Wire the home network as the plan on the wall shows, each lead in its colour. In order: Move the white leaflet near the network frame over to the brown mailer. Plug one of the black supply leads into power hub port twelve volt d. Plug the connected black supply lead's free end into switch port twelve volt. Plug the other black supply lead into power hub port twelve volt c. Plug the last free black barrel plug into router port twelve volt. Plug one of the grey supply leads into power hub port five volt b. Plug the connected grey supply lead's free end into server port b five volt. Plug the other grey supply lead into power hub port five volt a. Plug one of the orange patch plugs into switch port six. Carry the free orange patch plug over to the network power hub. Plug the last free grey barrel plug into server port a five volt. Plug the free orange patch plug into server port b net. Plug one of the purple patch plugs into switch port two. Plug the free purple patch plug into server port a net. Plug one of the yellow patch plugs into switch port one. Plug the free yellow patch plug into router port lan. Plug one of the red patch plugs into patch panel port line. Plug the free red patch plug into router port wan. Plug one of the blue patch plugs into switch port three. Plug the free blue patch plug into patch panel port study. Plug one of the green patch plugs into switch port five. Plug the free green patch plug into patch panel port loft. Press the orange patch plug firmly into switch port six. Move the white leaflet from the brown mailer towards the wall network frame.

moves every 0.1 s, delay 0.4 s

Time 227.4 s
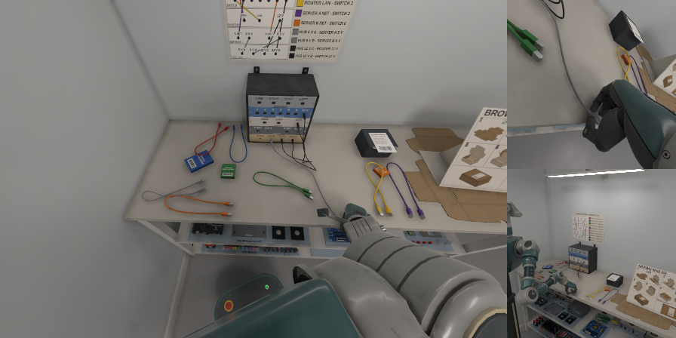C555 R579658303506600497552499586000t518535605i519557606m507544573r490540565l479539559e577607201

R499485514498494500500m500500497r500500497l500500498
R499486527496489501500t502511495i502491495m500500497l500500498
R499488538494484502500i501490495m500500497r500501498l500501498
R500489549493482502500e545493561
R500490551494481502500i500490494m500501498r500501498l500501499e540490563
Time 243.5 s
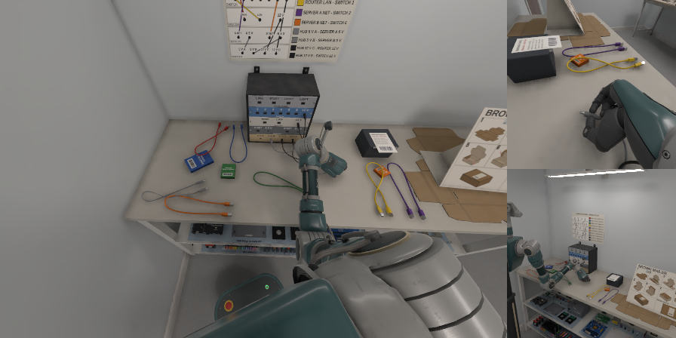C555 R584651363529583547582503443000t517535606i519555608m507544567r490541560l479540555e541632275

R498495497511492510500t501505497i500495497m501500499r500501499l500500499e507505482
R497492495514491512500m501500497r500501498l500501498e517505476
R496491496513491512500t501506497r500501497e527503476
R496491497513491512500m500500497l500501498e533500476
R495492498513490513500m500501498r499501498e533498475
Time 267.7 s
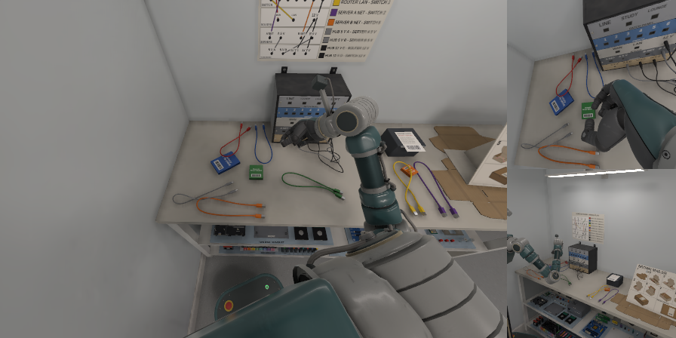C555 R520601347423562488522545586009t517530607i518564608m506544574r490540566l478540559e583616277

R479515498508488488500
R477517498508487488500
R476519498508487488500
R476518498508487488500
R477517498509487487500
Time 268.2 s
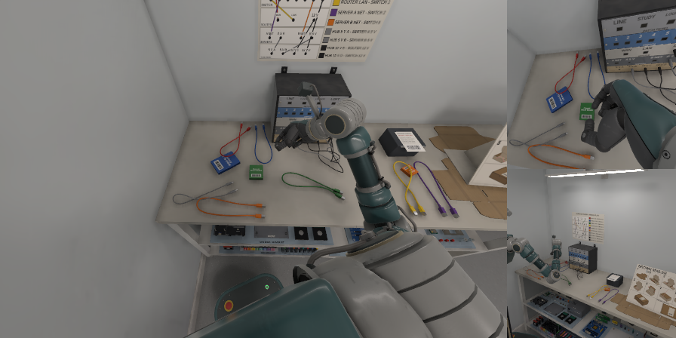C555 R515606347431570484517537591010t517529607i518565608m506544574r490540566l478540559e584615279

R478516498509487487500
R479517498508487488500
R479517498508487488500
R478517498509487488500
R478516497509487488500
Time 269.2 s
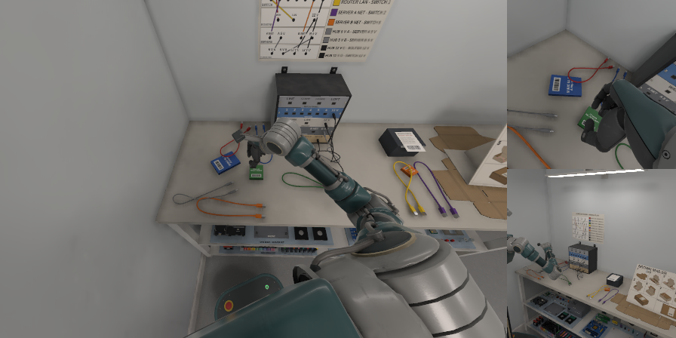C555 R495625346476596487481508598010t517529607i518565608m506544574r490540566l478540559e577612291

R481519496508488488500
R484518497507489490500
R489522498504493494500
R493526498502497498500
R497525498
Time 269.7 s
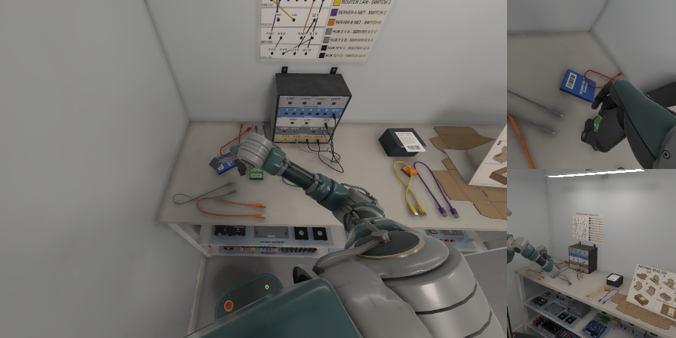C555 R484635345500600499460501591010t517529607i518565608m506544574r490540566l478540559e569614296

R499519499
R500510499
hold
hold
hold
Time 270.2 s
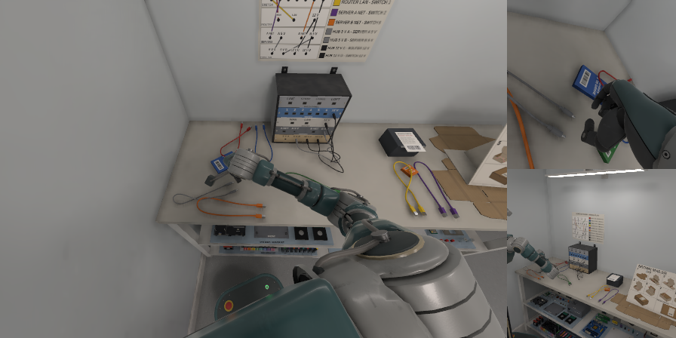C555 R481647345508600504452500588010t517529607i518565608m506544574r490540566l478540559e565616295

Rt499494500i499505500
Rt499489501i498511500
Rt498487503i498515504
Rt497485511i498516512
Rt499485515i499517516
Rt503486512
Rt501492506
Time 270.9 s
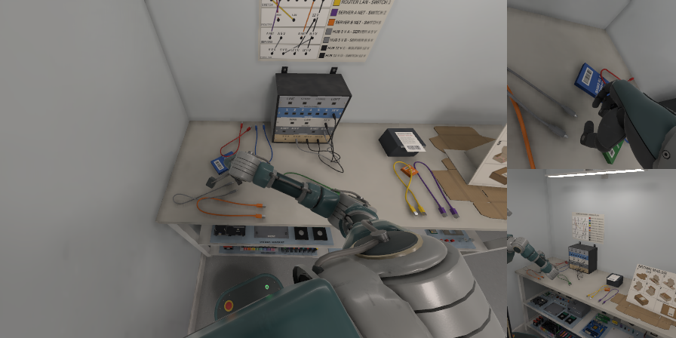C555 R481648345507600504452500588019t516523607i517570608m506544574r490540566l478540559e566617294

hold
Rt500499501
Rt499499500
hold
hold
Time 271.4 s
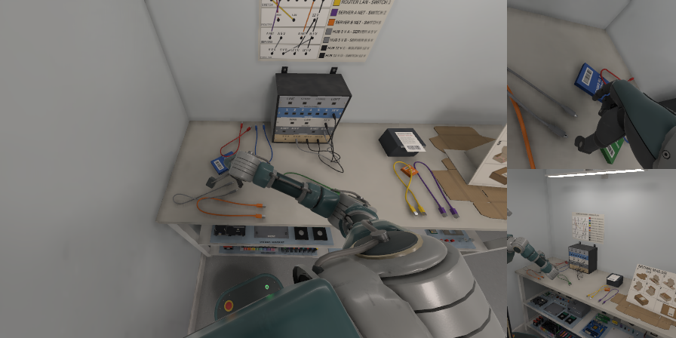C555 R481648345507600504452500588053t516501624i515593625m506544574r490540566l478540559e566617294

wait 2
R491498500503501501500
R482497501506503502500
R475497502508504502500
R475498502509504503500
R483503501
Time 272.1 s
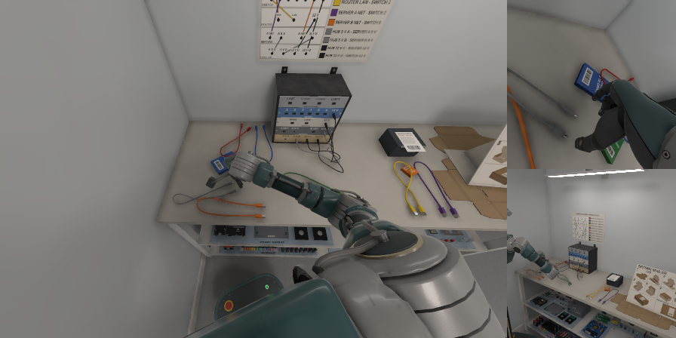C555 R481648345507600504452500588054t515500624i515593625m506544574r490540566l478540559e566617294

R493508500
R500509498
R501508495
R503505492
R504501489
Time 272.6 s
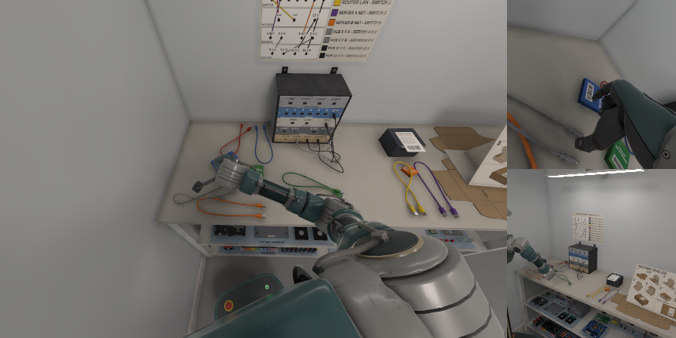C555 R471648347504599515457488589054t515500624i515593625m506544574r490540566l478540559e558621293

R505500488
R505499488
R504500490
R503500492
R501500495
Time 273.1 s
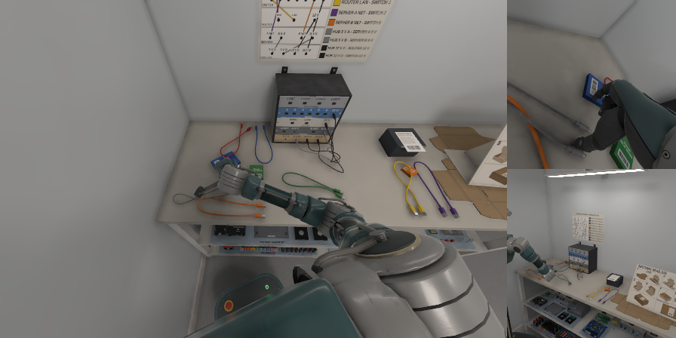C555 R472651344504599515457488589053t515500624i515593625m506544574r490540566l478540559e559622290

Rt500503500i500496499
R499500500497500498500t500506497i500491490
R499501500494500497500t501510491i501487483
R499503501493500496500t501512483i501490485
R500506501493500496500t501509486i502490493
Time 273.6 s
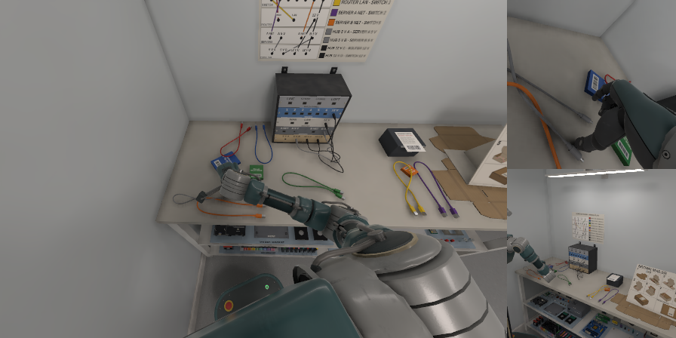C555 R474651341504599515457488589053t515500624i515593625m506544574r490540566l478540559e561622288

R500504500t500510491i501490498
Rt501510497i501490500
R499499499500500500500t501511499i500495500
Rt500503500i500498499
Rt500506498i502491496m500500498r500500498l501500499
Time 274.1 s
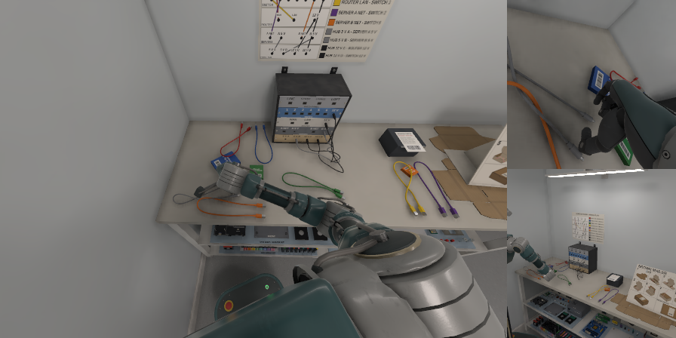C555 R474653341509599505456499590028t516516608i517574608m506544574r490540566l478540559e558622291

Rt500497500i500498500m500500501r501500500l501499501
Rt501502500m500500501r500500501
R500502498t500505499i500497499m499500500r499500500l500500499
R500506498t501514495i502488494m500500497r500500497l500500498
R500508499t500501500i500500501m500500501r500501500l500501500
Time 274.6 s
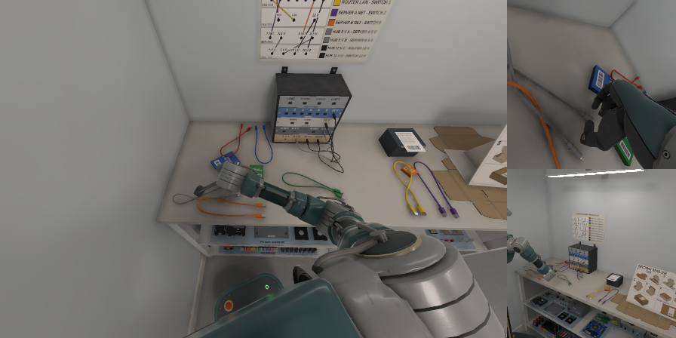C555 R474653341509599505456500590010t517528606i518562606m506544573r490540565l479539559e558622291

R500508499t500495502i499507503m500500502r500500501l500500501e502499500
R499508499t500493503e502499501
R499508499
R500505499
hold
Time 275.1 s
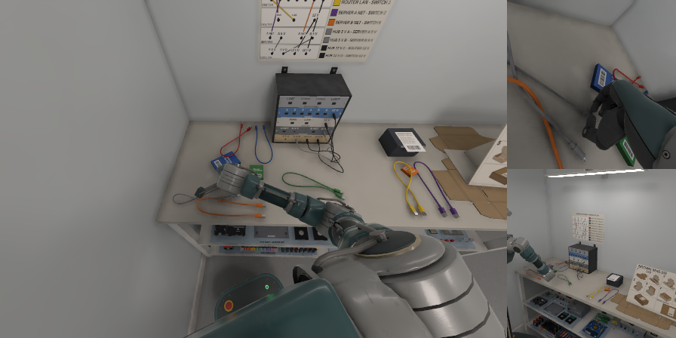C555 R474656341509599505456500590003t518534604i519559606m506543573r490541565l479539559e558622290

R500502499
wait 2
Ri499501501
R500501498
Rt500505500i500496501
hold
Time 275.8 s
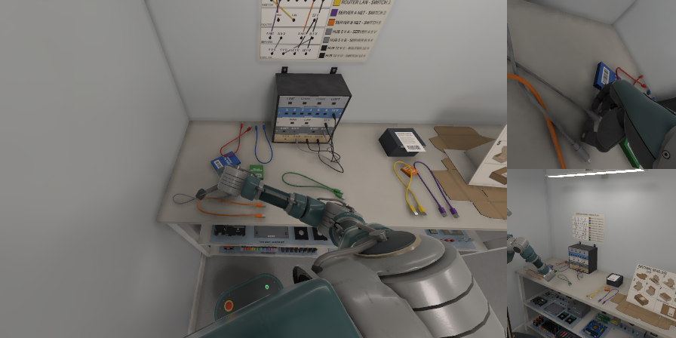C555 R474658341509599505456500590011t518529606i518565607m506543574r490540566l479539559e558622291

hold
R500501498t500502500i501496501
Ri501496500
Rt500502500i500495500
Rt500502500i500496500
Rt500503500i500496501
Rt500500499i500499500
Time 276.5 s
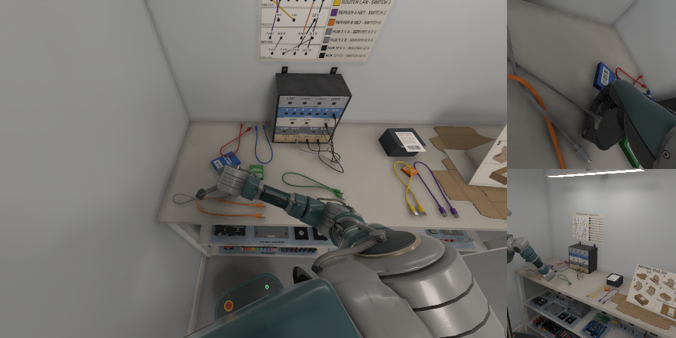C555 R474658341509599505456499590003t518534606i519560608m506543574r490540566l479539559e558622290

Rt501503497i501497497m500500497r500500498l500500498
Rt501506496i501494496r500500497l501500497
Rm500500497r500500497
R500497499t500506498i501494498m500500497r500500497l501501497
R500491499m500500497r500500497
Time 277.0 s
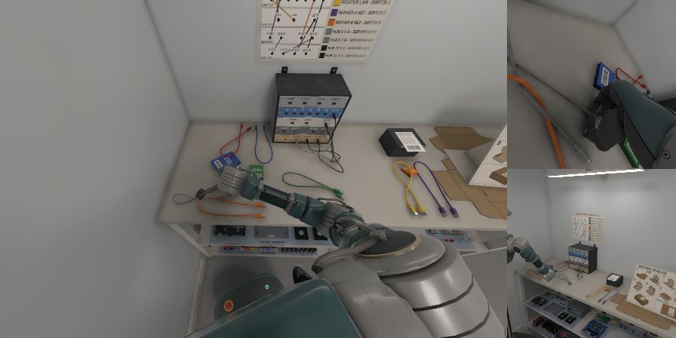C555 R474658341509599505456499590000t517535606i519557608m506543574r490540566l479539559e558622291

R500486500t500507497i501493497m500500497r500500497l500500498
R500483500m500500497r500501497l500500498
R501484500
R501486499t501507497m500500497r500501498l500501498
R500491499
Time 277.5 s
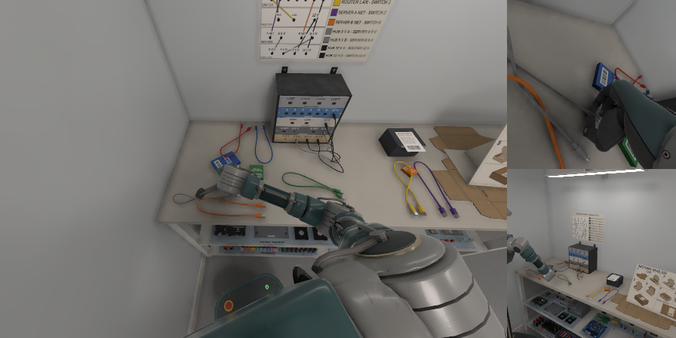C555 R474656341509599505457500590000t518536606i519556607m506544569r490540561l479540555e558622291

Ri502492496m500500497r500501498
hold
Rm500501499r500501499l500501499
hold
R500499499
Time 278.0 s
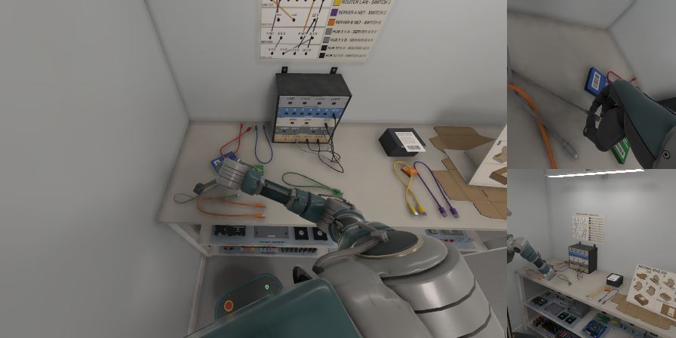C555 R474650341509599505456500590000t518536606i519556608m506544565r490541557l478541552e558621293

R503484502500498500500
R508464506501495500500
R512449510501492500500
R514444511501491500500
R514442512501492500500e511474525
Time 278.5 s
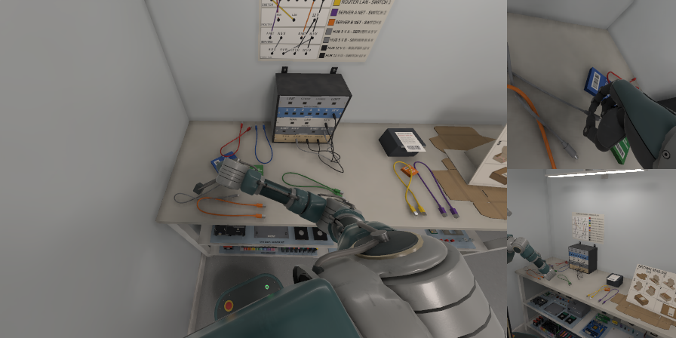C555 R474649341509599505456500590000t518536606i520555608m506545563r490542556l478542551e558621293

R514442513501492499500
R513443515501492499500
R512444517501492500500
R511444519501494501500
R511444521501497502500
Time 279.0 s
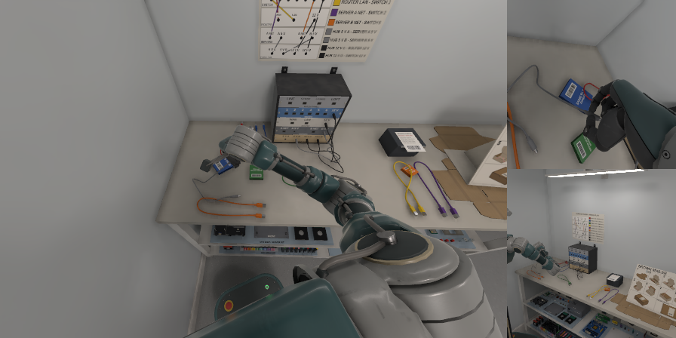C555 R481623347509599508445498583000t518536606i520555608m506545563r490542556l478542551e563612302

R510445523500500503500
R509446525500501503500
R508447527500501504500
R507448528501501504500t501506497i500492494r499501499
R507448528501501504500
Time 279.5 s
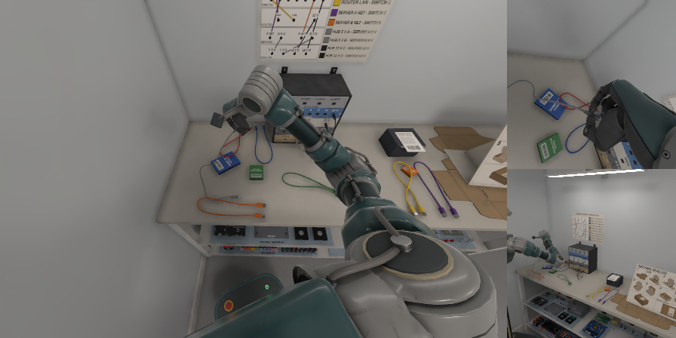C555 R487595358506599511437496577000t518536606i520555608m506545563r490542556l478542551e563598314

R507448528501501503500
R509449530501501504500
R511451531503501504500
R515453533504500504500
R518456535506499503500
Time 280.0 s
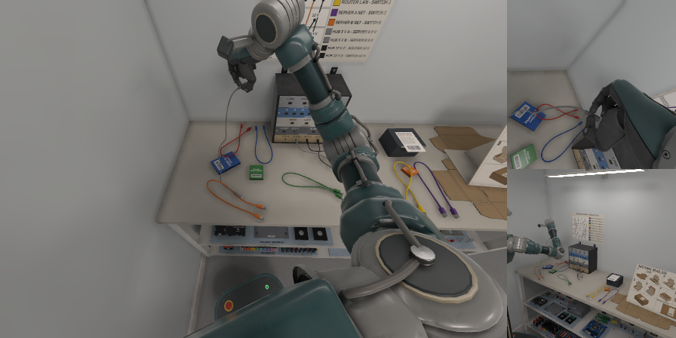C555 R491568372500599511439492578000t518536606i519555608m506545563r490543556l478542551e558583324

R523464535507498503500
R527473532509498503500
R527495517507495502500
R522520498503492500500
R516538484500491497500
